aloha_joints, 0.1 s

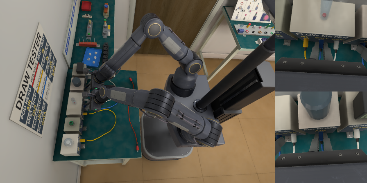R joints -7 52 1 87 110 -23 62, 652 -135 51, 54 0 -84, 1 -100 0, 12. L joints -25 62 -4 78 115 -29 73, 650 -11 53, 57 0 -82, -1 -100 0, 12. Torso joints 494. Base. Camera 495 371 986, -14 -45 -88, -99 5 13
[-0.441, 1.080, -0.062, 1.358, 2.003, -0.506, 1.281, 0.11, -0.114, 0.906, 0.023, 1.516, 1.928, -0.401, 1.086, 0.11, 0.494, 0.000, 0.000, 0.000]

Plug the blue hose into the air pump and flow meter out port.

[-0.451, 1.078, -0.071, 1.366, 1.995, -0.503, 1.295, 0.22, -0.124, 0.901, 0.011, 1.527, 1.913, -0.392, 1.108, 0.22, 0.494, 0.000, 0.000, 0.000]
